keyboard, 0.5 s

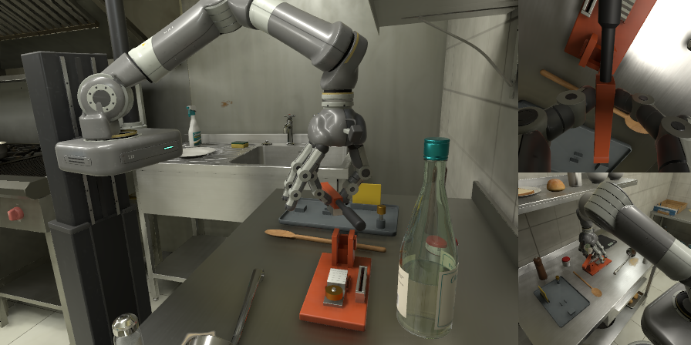R 144 231 678, -2 100 -1, -100 -2 -8, 12, tips 0 -19 175, 30 98 175, 0 17 178, -30 95 176. Camera 389, -1 25 97, 100 5 0

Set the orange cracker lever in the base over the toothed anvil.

> a17 f27 s99 e22 x12
